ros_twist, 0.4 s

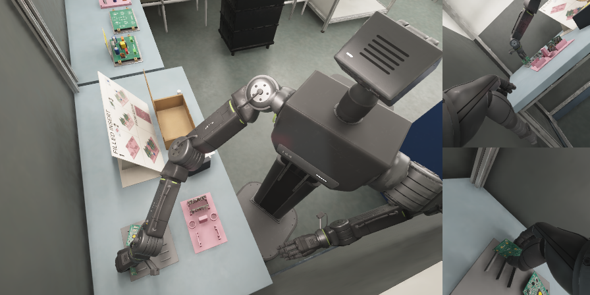R 652 -263 899, 0 0 -100, 88 -48 0, 11, tips 13 28 104, 17 51 105, 4 51 105, -11 52 102, -23 54 92. L 241 130 904, 37 -28 -88, -75 47 -47, 81, tips 13 10 103, 18 -89 104, 3 -90 105, -11 -90 102, -24 -88 86. Base. Camera 539 -29 1839, -43 -28 -86, -64 77 7

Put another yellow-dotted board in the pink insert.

right_twist: {linear: {x: 0.000, y: -0.001, z: 0.017}, angular: {x: 0.00, y: 0.00, z: 0.00}}
right_gripper: {position: 0.013}
right_thumb: {thumb_x: 0.001, thumb_y: 0.002, thumb_z: -0.002}
right_index: {index_x: -0.003, index_y: -0.002, index_z: -0.001}
right_middle: {middle_x: 0.000, middle_y: 0.000, middle_z: 0.000}
right_ring: {ring_x: 0.000, ring_y: 0.000, ring_z: 0.000}
right_little: {little_x: 0.000, little_y: 0.000, little_z: 0.000}
left_twist: {linear: {x: 0.000, y: 0.000, z: 0.000}, angular: {x: 0.00, y: 0.00, z: 0.00}}
left_gripper: {position: 0.081}
left_thumb: {thumb_x: 0.000, thumb_y: 0.000, thumb_z: 0.000}
left_index: {index_x: 0.000, index_y: 0.000, index_z: 0.000}
left_middle: {middle_x: 0.000, middle_y: 0.000, middle_z: 0.000}
left_ring: {ring_x: 0.000, ring_y: 0.000, ring_z: 0.000}
left_little: {little_x: 0.000, little_y: 0.000, little_z: 0.000}
cmd_vel: {linear: {x: 0.000, y: 0.000}, angular: {z: 0.000}}
